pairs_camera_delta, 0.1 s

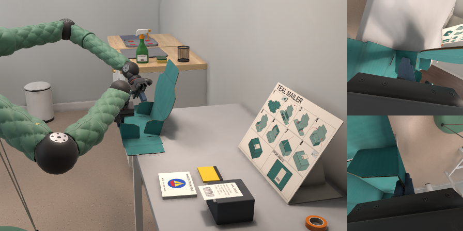R -230 36 1729, -10 63 77, -98 8 -20, 3. L -133 -53 1934, 40 83 -38, 33 -52 -79, 0. Base. Camera 700, 0 -93 -36

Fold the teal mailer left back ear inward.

R: position x=+0 y=+0 z=+0 rotation rx=-0.3 ry=+0.0 rz=+0.0 grip=-3 | L: position x=+4 y=+5 z=-17 rotation rx=+0.0 ry=-5.1 rz=-1.9 | base forward=+0 left=+0 turn_left=+0.1
